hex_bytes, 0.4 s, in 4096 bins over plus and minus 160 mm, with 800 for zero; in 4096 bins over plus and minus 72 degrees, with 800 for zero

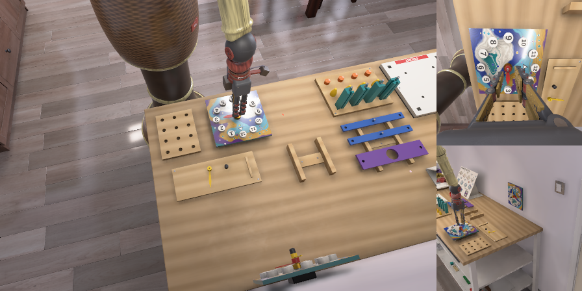R 46 788 546, 0 100 -1, 27 -1 -96, 28. Base. Camera 884, -2 89 45, 100 3 0

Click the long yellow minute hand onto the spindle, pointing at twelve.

559AAF7F5801808512C92800800800
